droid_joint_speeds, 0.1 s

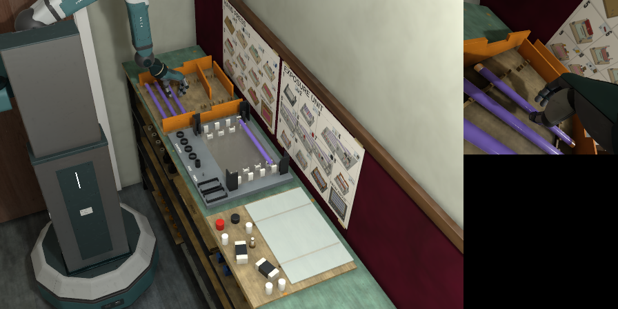R joints 90 60 119 -36 0, 72 -470 870, 0 0 -100, -1 -100 0, 23, tips 15 27 125, 22 66 125, 4 66 125. Torso joints 811. Base. Camera -1679 68 2225, 67 -30 -68, -41 -91 0

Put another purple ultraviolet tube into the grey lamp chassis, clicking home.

[0.00, 0.17, -0.13, -0.05, 0.00, 0.76, 0.000, 0.000, 0.000, 0.000, 0.000, 0.000, 0.000, 0.000, 0.000, 0.001, 0.000, 0.000, 0.00]
